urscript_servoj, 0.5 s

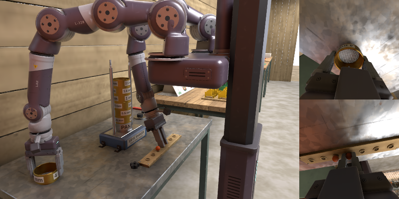R joints -44 65 40 86 72 16 -29, 168 0 791, -38 0 -92, -1 -100 1, 18. L joints 29 84 3 80 0 13 -84, 421 387 788, -1 0 -100, -82 -57 1, 81. Torso joints 853. Base. Camera -226 785 1210, 49 -84 -24, -87 -50 -2
servoj([-0.7759, 1.1319, 0.6995, 1.5074, 1.2616, 0.2833, -0.5003]) # right
rq_move(205) # right
servoj([0.4995, 1.4595, 0.0578, 1.3993, -0.0086, 0.2297, -1.4609]) # left
rq_move(35) # left
set_torso([0.853])
set_base([0.000, 0.000, 0.0000])

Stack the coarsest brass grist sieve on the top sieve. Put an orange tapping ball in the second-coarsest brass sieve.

servoj([-0.7562, 0.9883, 0.7278, 1.6189, 1.2541, 0.2752, -0.5116]) # right
rq_move(230) # right
servoj([0.4998, 1.3449, 0.0716, 1.4982, -0.0090, 0.2309, -1.4609]) # left
rq_move(65) # left
set_base([0.000, 0.000, 0.0001])
